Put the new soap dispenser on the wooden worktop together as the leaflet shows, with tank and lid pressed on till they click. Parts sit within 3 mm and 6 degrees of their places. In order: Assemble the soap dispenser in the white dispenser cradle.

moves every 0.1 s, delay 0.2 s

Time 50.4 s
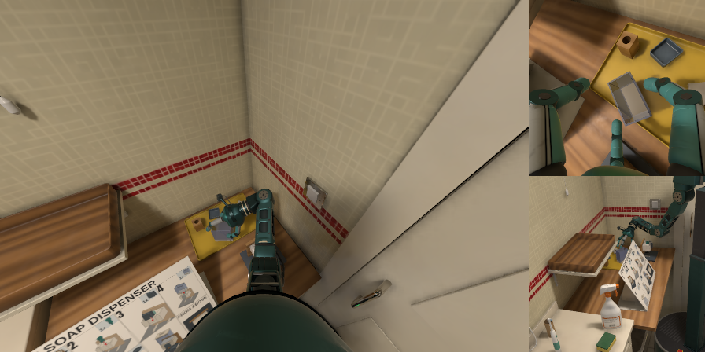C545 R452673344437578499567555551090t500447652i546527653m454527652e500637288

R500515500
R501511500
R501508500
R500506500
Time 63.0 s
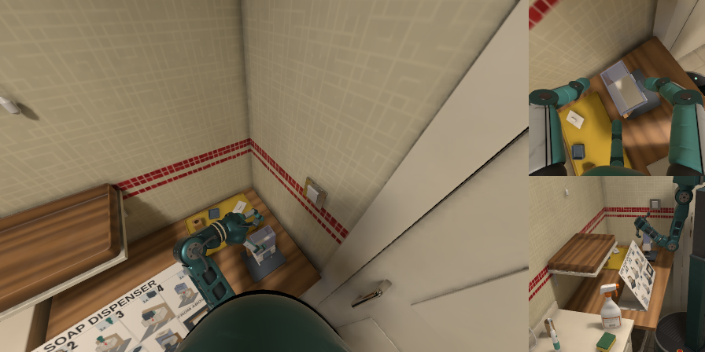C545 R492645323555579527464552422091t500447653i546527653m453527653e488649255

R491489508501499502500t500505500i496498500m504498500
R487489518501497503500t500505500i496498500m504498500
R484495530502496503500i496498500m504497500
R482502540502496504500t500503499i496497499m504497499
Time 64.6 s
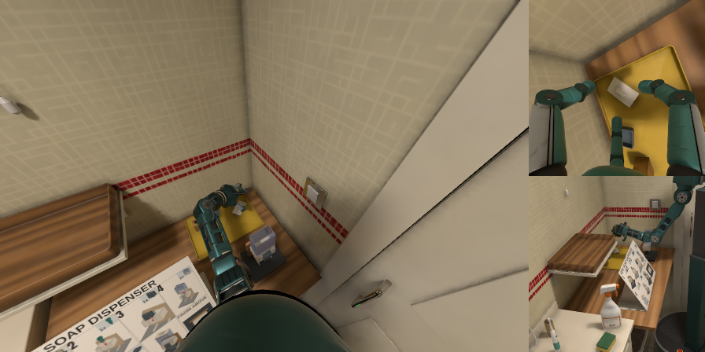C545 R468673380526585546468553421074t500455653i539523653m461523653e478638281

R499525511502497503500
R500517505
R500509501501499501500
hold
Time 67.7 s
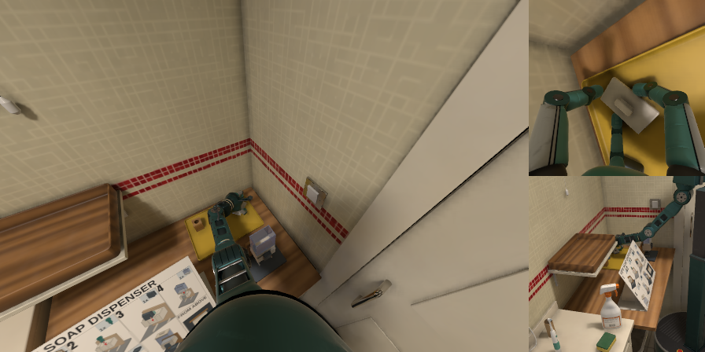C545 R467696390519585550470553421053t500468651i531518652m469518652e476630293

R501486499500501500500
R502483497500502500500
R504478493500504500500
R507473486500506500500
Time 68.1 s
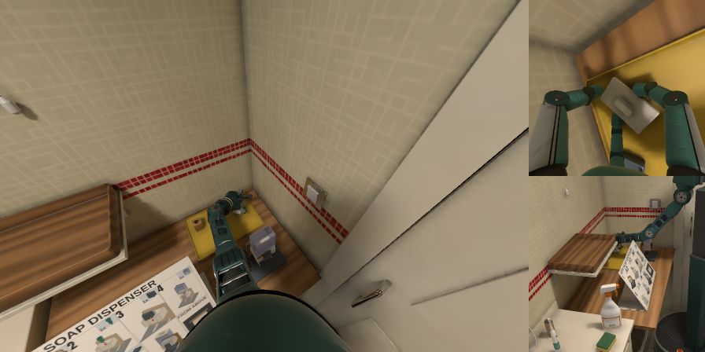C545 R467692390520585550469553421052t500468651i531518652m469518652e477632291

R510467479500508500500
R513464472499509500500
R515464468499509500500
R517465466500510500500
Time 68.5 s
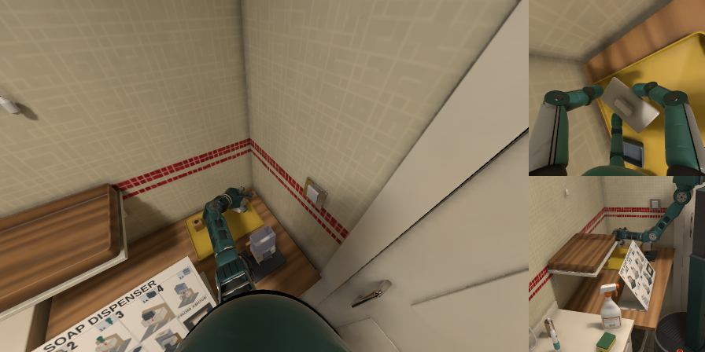C545 R470681384523585548462553424052t500468651i531518652m469518652e479637284

R518466466500511499500
R518467465499510499500
R518468464499510500500
R519468464500511500500
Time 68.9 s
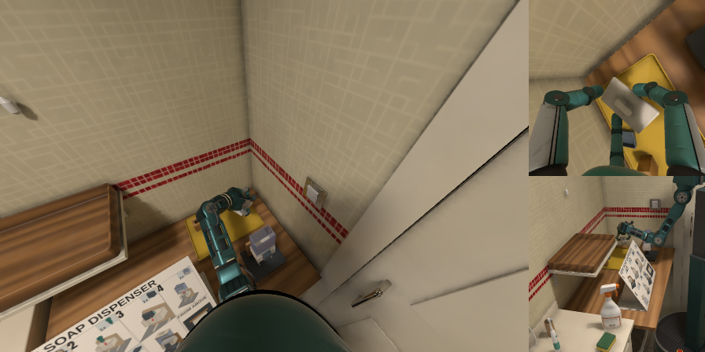C545 R477665369530585544452553430052t500468651i531518652m469518652e482642275

R519469464500511499500
R519470463499510499500
R520471462499510500500
R520472462499511500500
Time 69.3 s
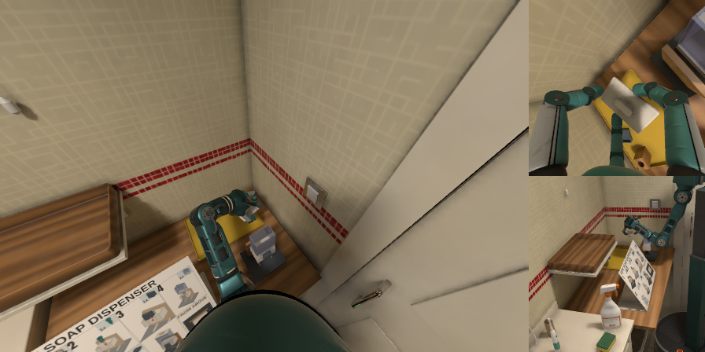C545 R485651353535585539442553438052t500468651i531518652m469518652e483644270

R520475461499511499500
R520479461499510499500
R517490467500509499500
R514502475500508499500
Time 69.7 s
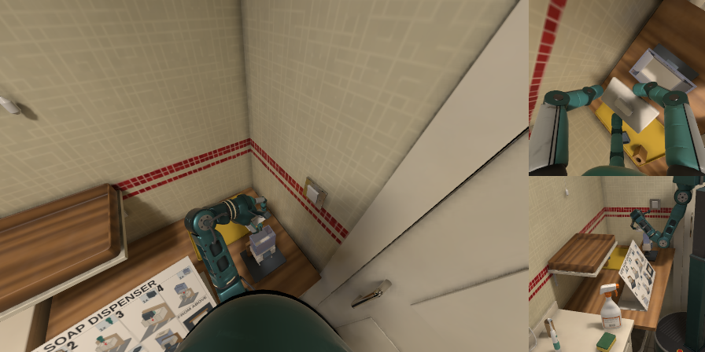C545 R494639336540585533433552447052t500468651i531518652m469518652e484645267

R508510486499506500500
R503512496
R501508500
R500502500500501499500
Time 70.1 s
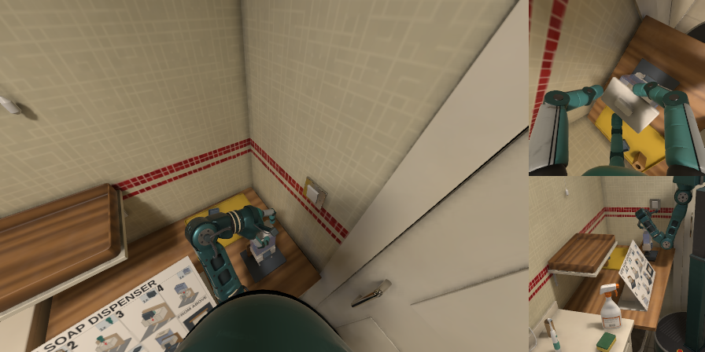C545 R500638324543585529428552454052t500468651i531518652m469518652e486647263

hold
R499500500500500500500
hold
R500503501
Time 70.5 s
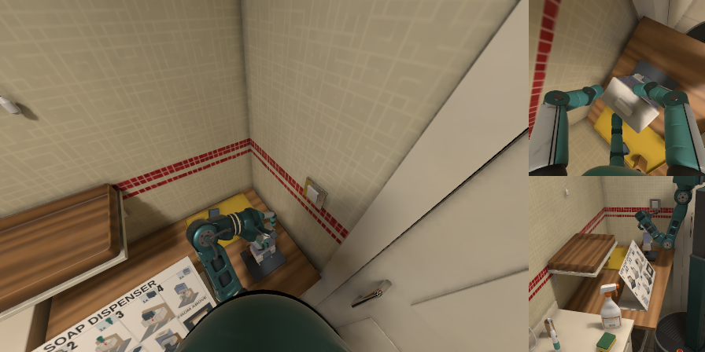C545 R500640324545585528428552455052t500468651i531518652m469518652e487647261

R501505502500500501500
R501505501
R500505500
R500504500
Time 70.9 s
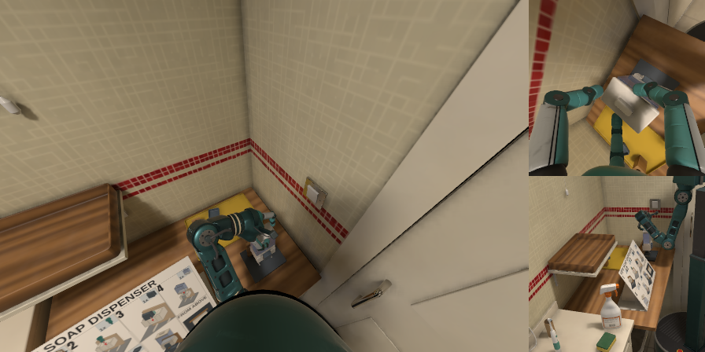C545 R500642324544586528427552455052t500468651i531518652m469518652e488648261

R500503500
R500503500
R500503500
hold
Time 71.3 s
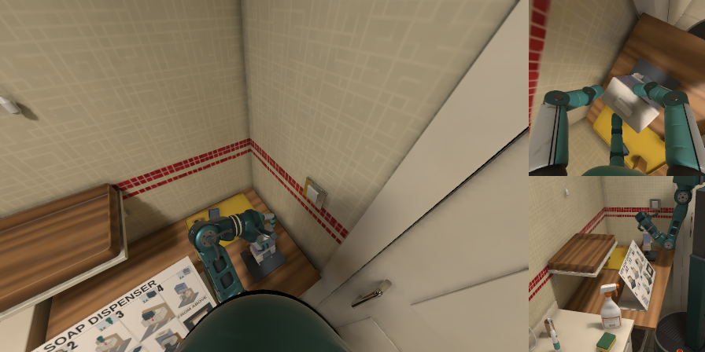C545 R500643324544586528427552455052t500468651i531518652m469518652e488648260

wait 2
Rt500497501i496498499m505497499
Rt500493501i502501500m499501500
Rt500490501i505503500m495503500
Ri506503501m495503501
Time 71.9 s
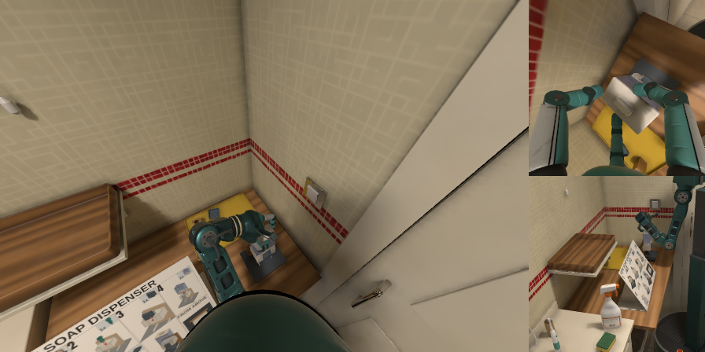C545 R500644324544586528427552455053t500468651i531518652m469518652e489648259

Rm495503500
Ri502501500m498501500
hold
R500499500
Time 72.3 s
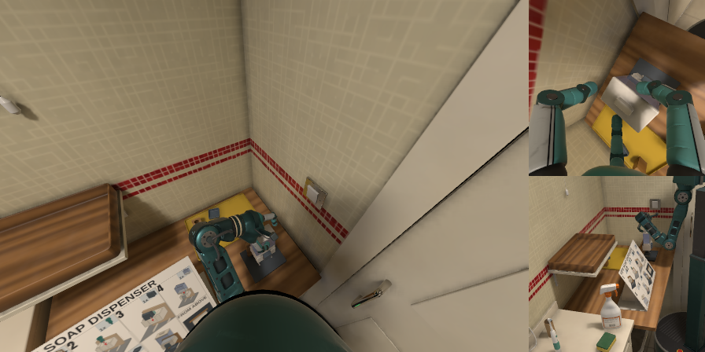C545 R500644324544586528427552455067t500458652i536521653m464521653e489648259

R500496500
R500493500
R499491499
R497491499501499499500
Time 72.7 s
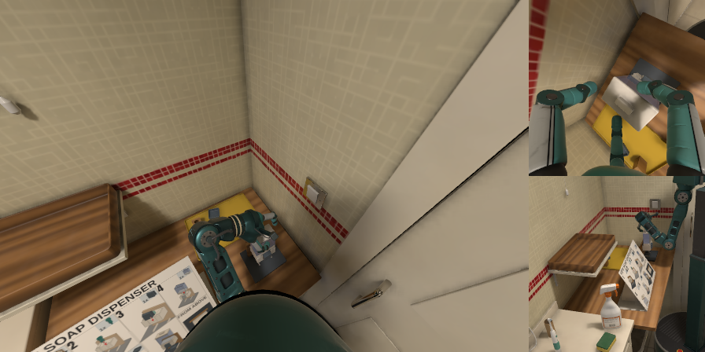C545 R500643324544586528427552455068t500458652i537521652m463521652e488648260

R496494498
R496497498500500499500
hold
hold
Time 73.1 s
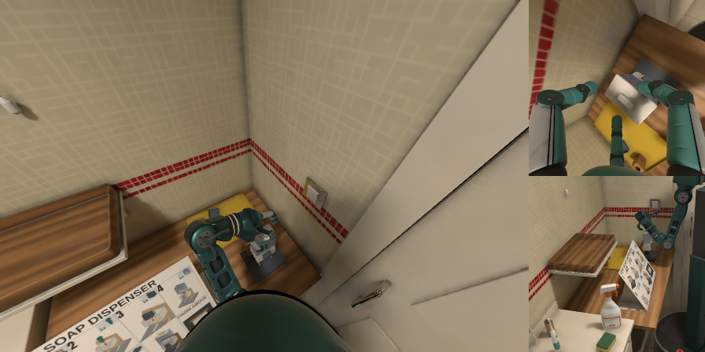C545 R499640324544585529428553455068t500458652i537521652m463521652e487647261

hold
Rt500505500i495497500m505497500
Rt500511500i490494500m509495500
Rt500511500i490494500m510494500
Rt500511500i490494500m510494500
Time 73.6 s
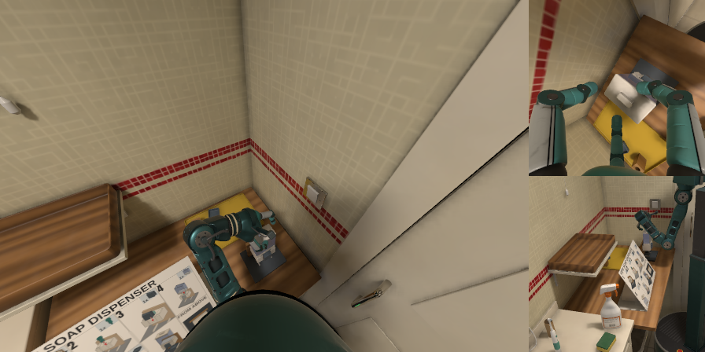C545 R499640324545585528428553455063t500461652i534520652m465520652e486647261

Rt500511500i490494500m510494500
Rt500503500i496498499m504498499
Rt500513495i483490492m517490492
Rt500503500i497498500m503498500
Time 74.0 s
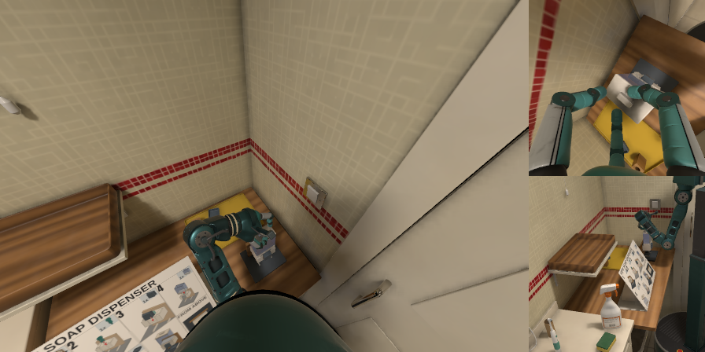C545 R499640324545585528428553455034t500475652i522513653m477513652e486647261

Rt500506498i492496497m507496497
Rt500515493i482490490m518490490
Rt500500501i500500501m500500501
Rt500507498i491495496m509495496
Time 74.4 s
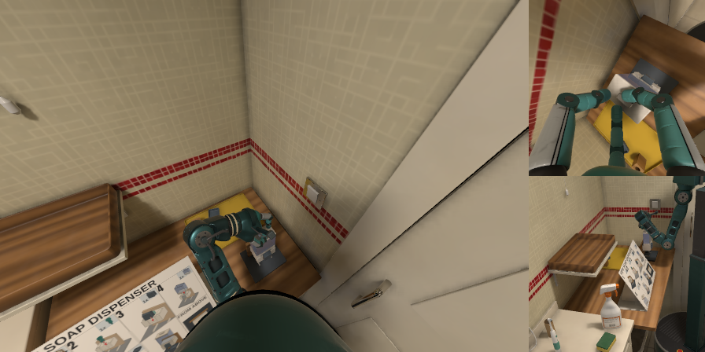C545 R499640324545585529428553455016t500482650i513508649m486508649e486647261

R500501500t500490505i512507506m489506506
R500504500i510506505
R500505500m490506505
R500505500
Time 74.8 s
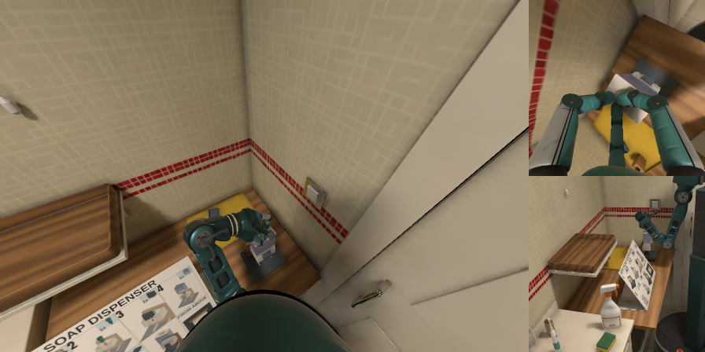C545 R499640324545585528428553455010t500485650i511506649m489506649e486647261

R500504500
R501504500
R501505500
R501507501
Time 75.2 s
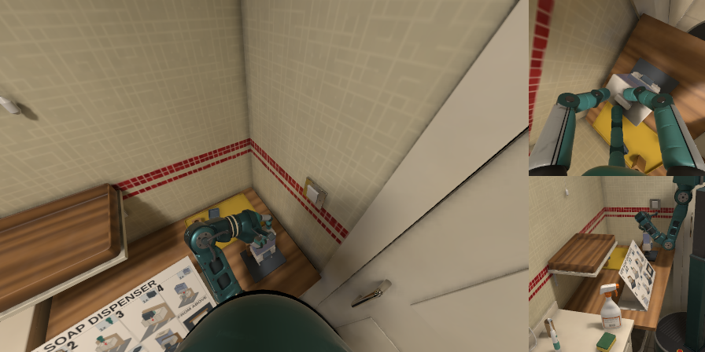C545 R499642324545585529428553455024t500479652i517510652m482510652e487648260

R502508502i502501501
R502509502
R502509502i503502502m498501502
R502509502
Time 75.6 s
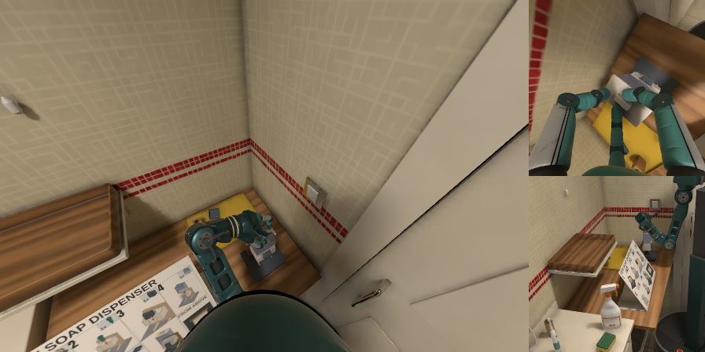C545 R499643324545585529428553455023t500479652i516509651m483510651e488648260

R501507502i504502503m497502503
R501503501
R500498501i505503503
R500493501m496502503
R500492500
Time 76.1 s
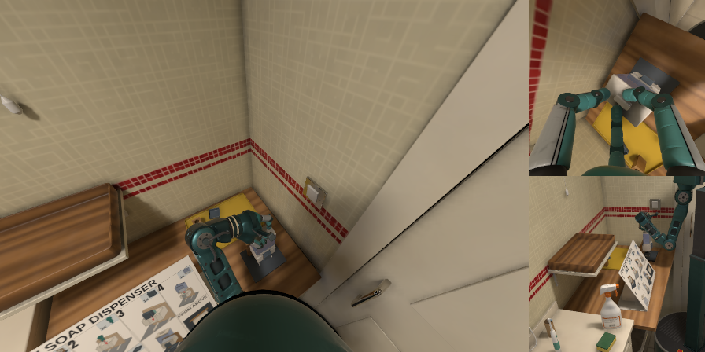C545 R499642324544585529428553455023t500479652i516509652m483510652e488648260

R500495499i500500499m500500499
R500498499i498499499m502499498
hold
hold
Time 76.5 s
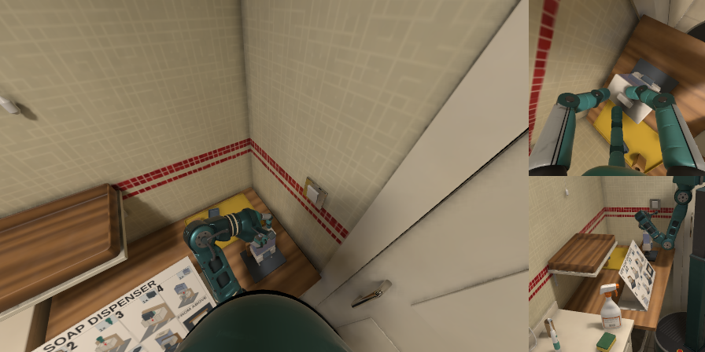C545 R499640324545585528428553455029t500479652i521512654m480512654e487647261

R500495500t500504501i495497500m505497500
R500490500t500504500
R499486501t500501500i498499499m501499500
R497485502501500502500t500505498i493496497m506497497
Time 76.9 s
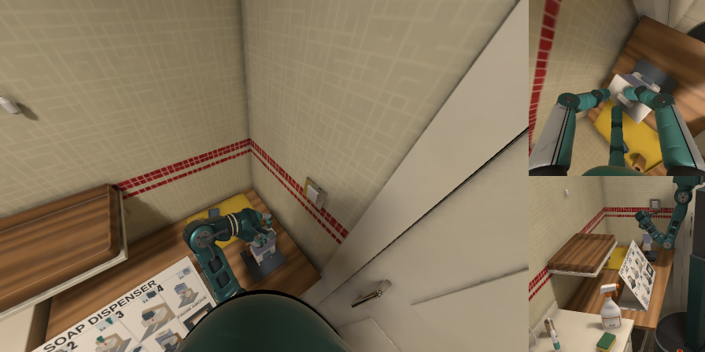C545 R499639323545585528428553455024t500480652i518511653m483510653e486647261

R490489508504499505500t500502500i498499500m501500500
R482497515506499509500t500503499i496498498m505497498
R474505520507499513500t500505498i493496497m508496497
R470512523508500515500t500499501i501501501m499501501
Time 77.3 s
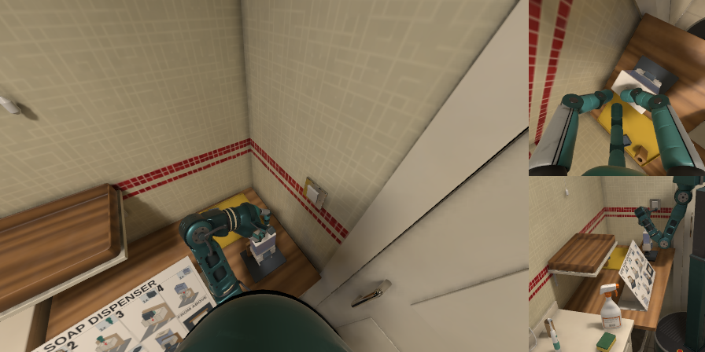C545 R497633325541586531427551456012t500485652i512507651m488507651e483645266

R470516524508502516500
R471517523507503517500
R473518522506504517500
R475518521505505517500
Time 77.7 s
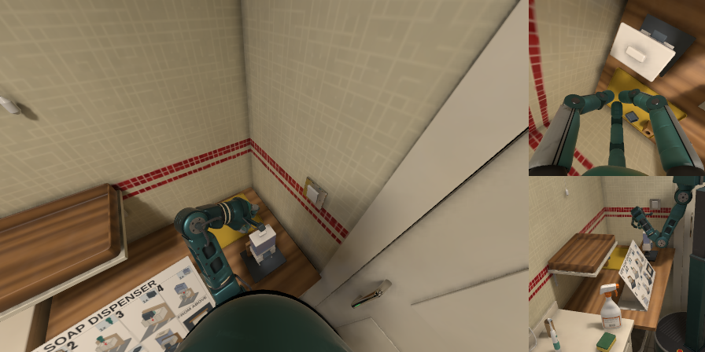C545 R484638335523588541416539462011t500485652i511507652m489506652e480644269

R476519521504506518500
R476519520503507517500
R477519519502508516500
R478519519502509516500
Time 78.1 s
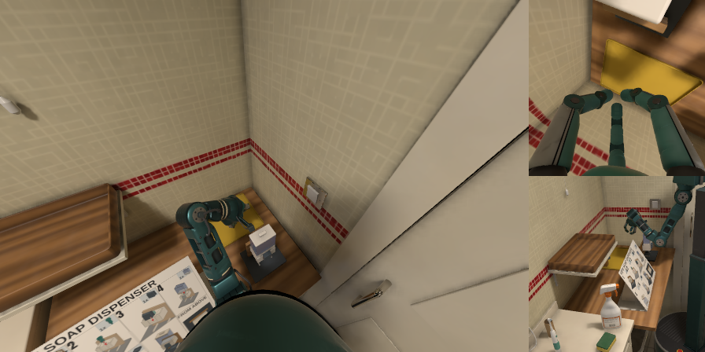C545 R472646345503588547406519471014t500484653i513508653m487508653e480643272

R479519518501510516500
R480519517501511515500
R481519517500512514500
R482520516499512513500
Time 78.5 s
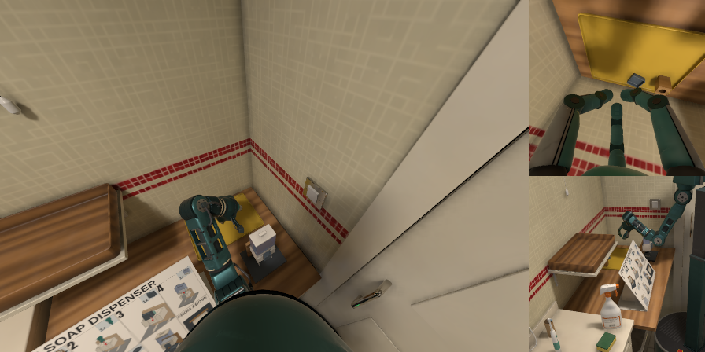C545 R461655354489586549401496485014t500484653i513508653m487508653e479641276

R483520516499513513500
R484520515499514512500
R485520515499514511500
R485521514499515511500
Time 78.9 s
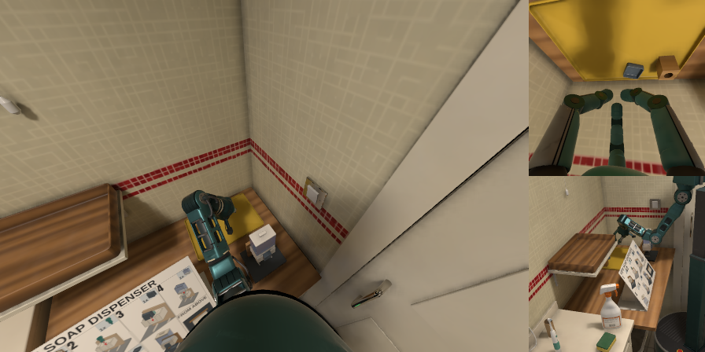C545 R453664361481584552403476504014t500484653i513508653m487508653e477638280

R487521513498515510500
R488521512497516509500
R490522512497516508500
R491523511497516508500
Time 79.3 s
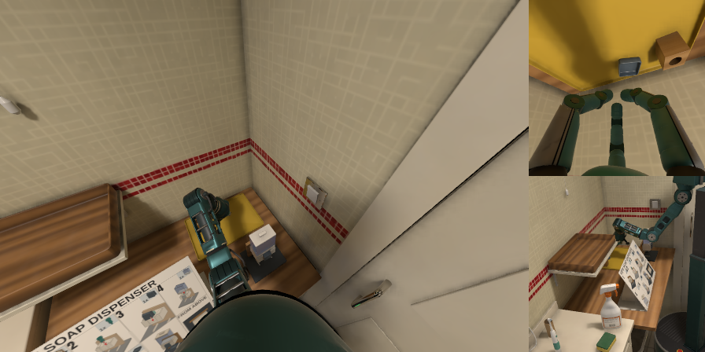C545 R446673367480582554412461526014t500484653i513508653m487508653e474635285

R493523510497516507500
R495522509497516506500
R498519507498512505500
R499514504498507503500
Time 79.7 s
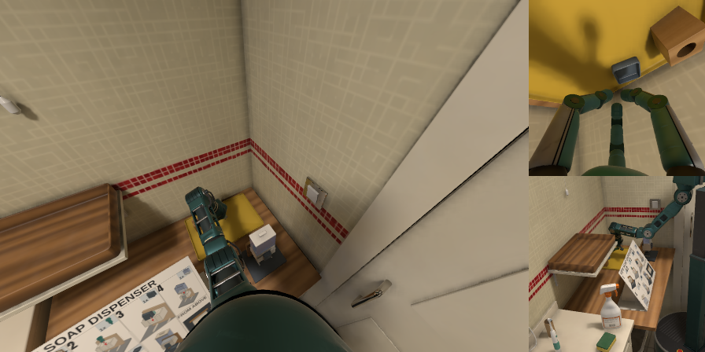C545 R442684372484582555426453549014t500484653i513508653m487508653e471629292

R500508502
hold
hold
hold
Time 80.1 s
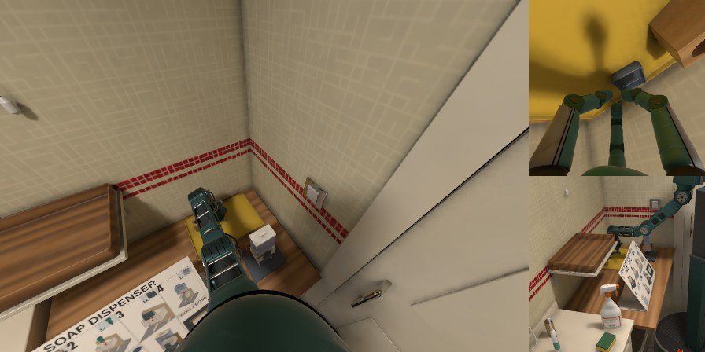C545 R442690374487583554435452559014t500484653i513508653m487508653e469624296

R499506501
R497513502
R497514503
R499511503
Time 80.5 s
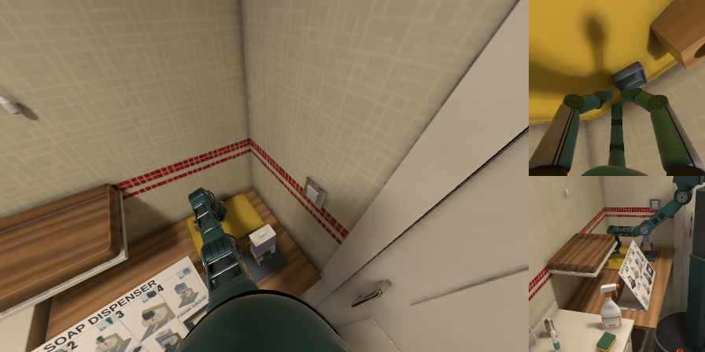C545 R442691375487583554435452559014t500484653i513508653m487508653e469624297

R500508502
R500506501
hold
hold
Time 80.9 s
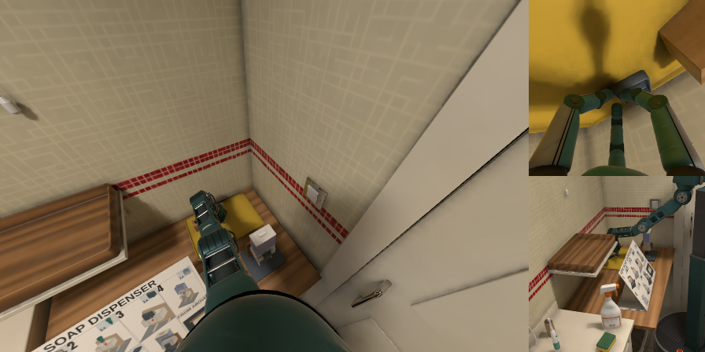C545 R441696376487583554435452559014t500484653i513508653m487508653e467619300

hold
Rt500505500i495497500m504497500
hold
Rt500506500i495497500m505497500
Rt500506500m505497500
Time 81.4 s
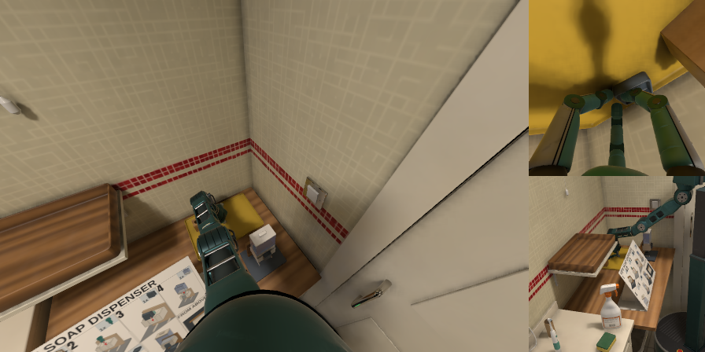C545 R441697376487583554435452559013t500485653i513507653m487507653e467619301

Rt500500499i499500499m505497499
Rt500503498i494497497m504498498
Rt500506496i489494494m507496495
Rt500507497i488493494m507496495
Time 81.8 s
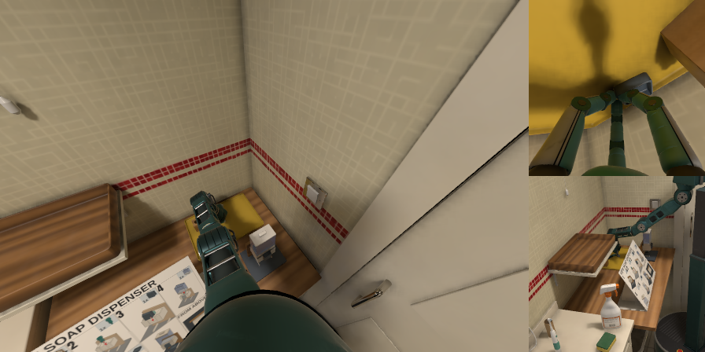C545 R441697376487583554435452559004t500490653i510506654m492505653e467619301

Ri489494494
Rt500504498i493496496m504498497
hold
hold
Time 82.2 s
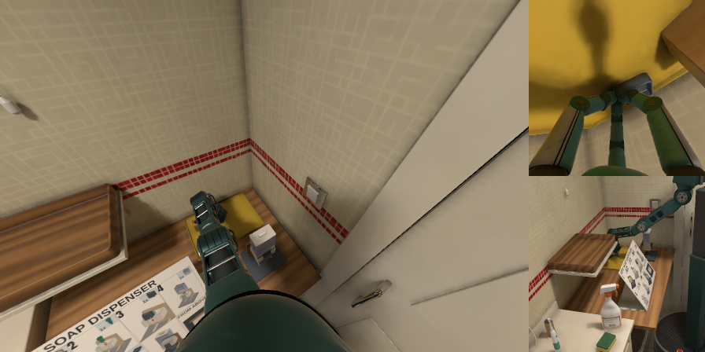C545 R441697376487583554435452559002t500491652i509505653m493504652e467619300

R500495500i492495496
R500489500501500500500
R500485499503500502500
R500481497505499504500
R501478490507498505500i491495495m505499498
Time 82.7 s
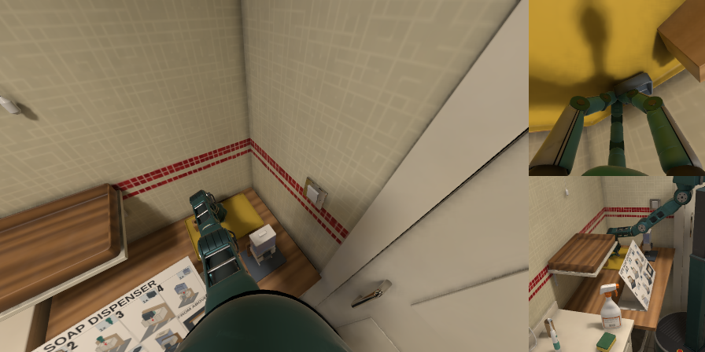C545 R441695376487583555435451558002t500491652i509505653m493504652e468620299

R502476484508497507500i490494494m506498497
R503477475509495508500t500505498m506498497
R505479463509494508500i490494494m507498497
R506482453507492508500i490494494m507498497
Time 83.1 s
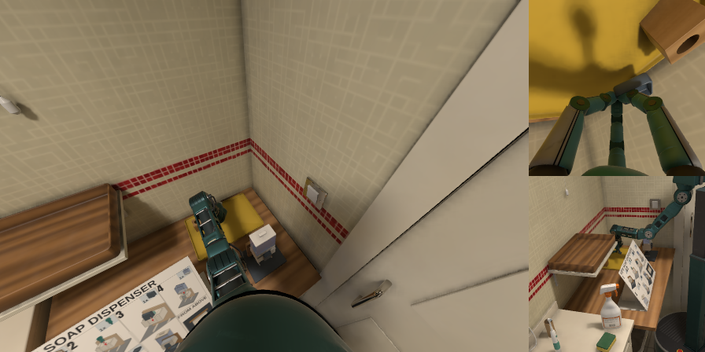C545 R441685372479576562438441552002t500491652i509505653m493504652e474633288

R509488449505490507500m507498497
R512494447502489505500m506498497
R514499447499489503500i490493494m506498497
R516503449497489502500t501505497m506498497
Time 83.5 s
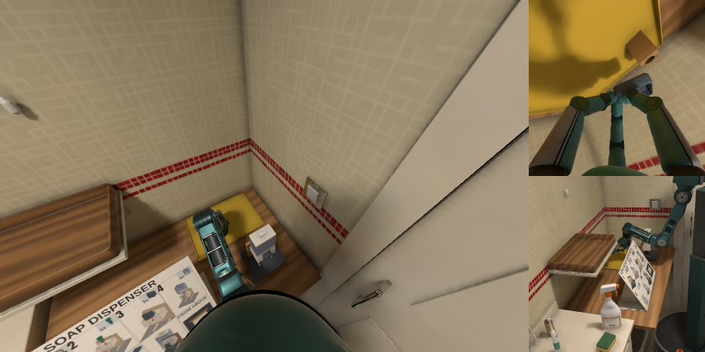C545 R443677353464566566440430538002t500491652i509505653m493504652e485646267

R519506450496488500500t501505497m506498497
R522507452494488499500t501505497i490493494m506499497
R525508453493488498500i490493494m506499497
R528509455493489497500t501505498i490493494m506499497
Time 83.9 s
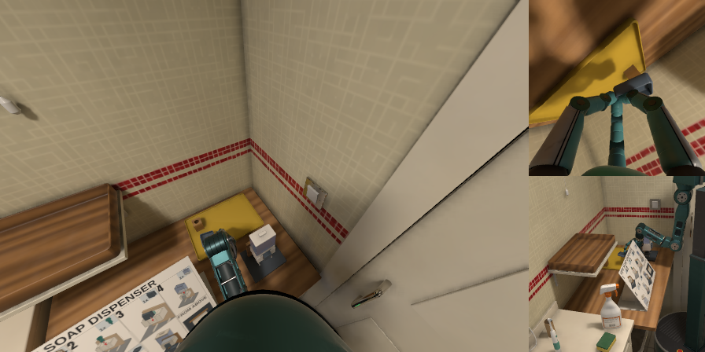C545 R450678330452567556436429529001t500491652i509505653m493504652e496650248

R531510457492490496500t501505498i490493494m506499497
R535511461492491495500t501505498i490493494m506499497
R540511466493492495500t501505497i490493493m506499497
R544509473494494495500t501505497i490493493m506499497
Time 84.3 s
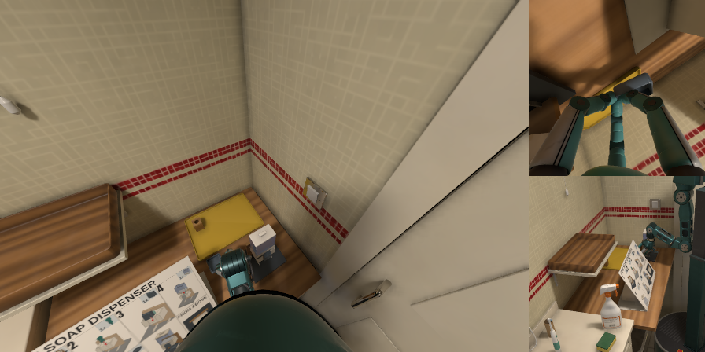C545 R463682309446575539428435526002t500491652i509505653m493504652e503650233

R548508480495496494500t501505497i490493493m506499497
R552506490497498493500t501505498i490493494m506499498
R554503501499500493500t501505498i490493494m506499498
R552500512501503493500t501505498i490493494m506499498
